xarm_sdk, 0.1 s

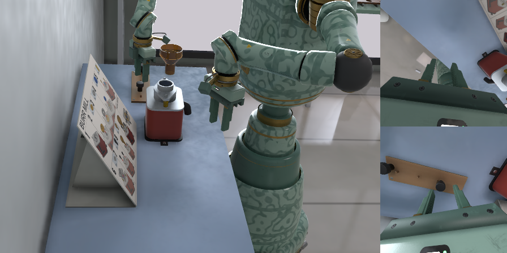R 439 -223 855, 0 0 -100, -23 97 0, 46. L 376 318 985, 0 0 -100, 31 -95 0, 37. Base. Camera 878 1327 1677, -32 -78 -54, -94 33 8
right.set_servo_cartesian([438.8, -223.4, 855.4, 179.9, 0.1, -166.9])
right.set_gripper_position(353)
left.set_servo_cartesian([375.6, 317.9, 984.7, -180.0, 0.1, 17.9])
left.set_gripper_position(286)
base.move(0.0, 0.0, 0.0)

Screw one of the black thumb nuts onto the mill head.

right.set_servo_cartesian([440.1, -232.3, 848.0, 180.4, 0.0, -164.4])
left.set_servo_cartesian([375.6, 318.4, 984.5, -179.9, 0.1, 17.9])
